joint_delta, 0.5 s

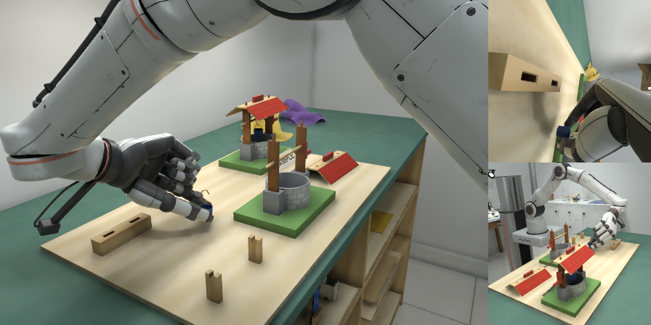R joints -2 40 84 -91 98 28, 617 -199 48, -62 -51 -59, 64 -77 0, 9, tips 21 44 177, 22 87 178, 9 62 101, -14 58 90, -30 56 81. Torso joints 432. Base. Camera 211 282 361, 51 -79 -34, -84 -54 -2

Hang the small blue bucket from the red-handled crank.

R582566321455695358496t500503499i500498499m500500500r500500500l500499501 B500500500
